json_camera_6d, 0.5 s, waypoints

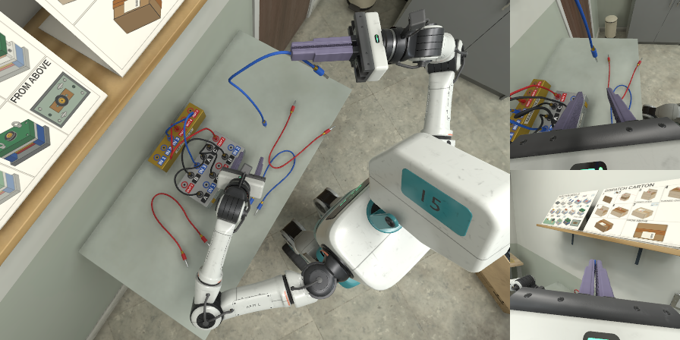R 85 -239 550, -100 6 0, -6 -97 23, 4. L -13 -36 892, 18 -51 84, 97 25 -6, 56. Base. Camera 1085, 0 -22 -97
{"right": {"position": [0.085, -0.239, 0.550], "rotation": [-0.009, -0.227, -0.974, -0.059, -0.972, 0.228], "gripper": 0.004}, "left": {"position": [-0.013, -0.036, 0.892], "rotation": [0.181, -0.826, -0.534, 0.967, 0.249, -0.058], "gripper": 0.056}, "base": [0.000, 0.000, 0.000]}

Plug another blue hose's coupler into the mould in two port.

{"right": {"position": [0.083, -0.232, 0.546], "rotation": [-0.002, -0.228, -0.974, -0.066, -0.972, 0.227], "gripper": 0.000}, "left": {"position": [-0.013, -0.036, 0.892], "rotation": [0.180, -0.826, -0.534, 0.967, 0.248, -0.058], "gripper": 0.056}, "base": [0.000, 0.000, 0.000]}
